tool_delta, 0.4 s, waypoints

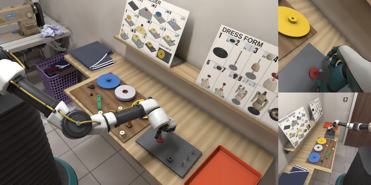R 175 848 680, 0 100 0, 57 0 82, 40, tips 18 11 116, 16 88 119, 5 43 89, -9 40 65, -21 39 59. Base. Camera 919, 5 66 75, 100 -8 0

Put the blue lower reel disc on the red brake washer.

R500500500500500500556t498477508i508518505m501560537l500500499 B500500500
